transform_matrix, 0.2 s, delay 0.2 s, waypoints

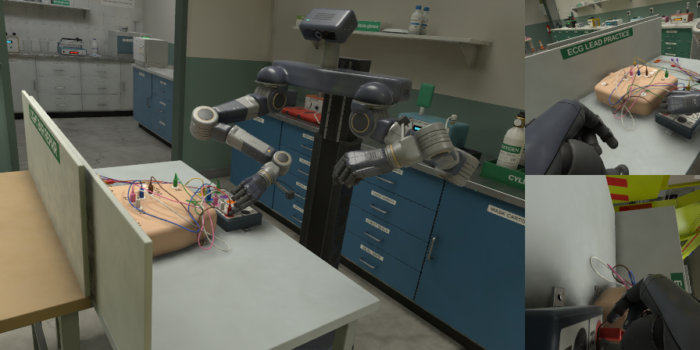R 444 -21 57, 56 -47 -68, 77 61 21, 11, tips 15 29 124, 15 66 125, 6 44 74, -10 40 65, -22 40 58. L 416 325 259, -18 -50 -85, -75 63 -21, 11, tips 15 -28 125, 15 -65 126, 7 -43 74, -10 -41 66, -21 -39 60. Base. Camera 1309 772 590, -74 -59 -33, -65 76 10
right matrix: -0.316 0.767 0.559 0.444 0.638 0.608 -0.473 -0.021 -0.702 0.207 -0.681 0.057; gripper: 0.011; thumb: 0.015 0.029 0.124; index: 0.015 0.066 0.125; middle: 0.006 0.044 0.074; ring: -0.010 0.040 0.065; little: -0.022 0.040 0.058
left matrix: -0.637 -0.749 -0.183 0.416 -0.597 0.630 -0.497 0.325 0.487 -0.208 -0.848 0.259; gripper: 0.011; thumb: 0.015 -0.028 0.125; index: 0.015 -0.065 0.126; middle: 0.007 -0.043 0.074; ring: -0.010 -0.041 0.066; little: -0.021 -0.039 0.060
base: 0.000 0.000 0.000

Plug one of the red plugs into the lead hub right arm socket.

right matrix: -0.322 0.769 0.552 0.443 0.639 0.607 -0.473 -0.022 -0.699 0.201 -0.686 0.056; gripper: 0.015; thumb: 0.018 0.024 0.125; ring: -0.010 0.040 0.066; little: -0.021 0.040 0.058
left matrix: -0.637 -0.749 -0.182 0.416 -0.597 0.630 -0.497 0.324 0.487 -0.208 -0.848 0.259; gripper: 0.010; thumb: 0.015 -0.029 0.125; middle: 0.007 -0.043 0.073; little: -0.022 -0.039 0.060
